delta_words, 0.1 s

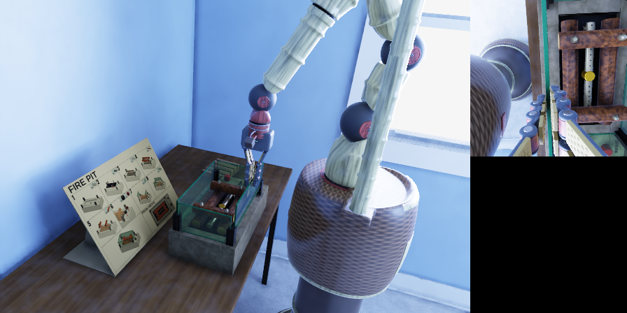R 100 556 1010, -1 100 1, -95 -1 32, 4. Base. Camera 793, 3 43 90, 100 -8 0

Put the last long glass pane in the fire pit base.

R left 2 down 21 tipaway 0 close 4
